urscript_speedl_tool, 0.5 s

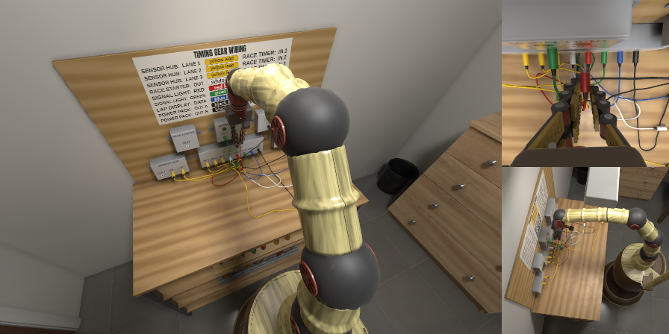R -51 568 661, -5 99 12, 92 0 39, 12. Base. Head -22 48. Camera 778, 0 74 67, 100 0 0

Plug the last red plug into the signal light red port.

speedl(in_tool([0.009, 0.000, 0.006, 0.00, 0.00, 0.00]), a=5)
rq_move(254)
set_base([0.000, 0.000, 0.000])
set_head([0.00, 0.00])
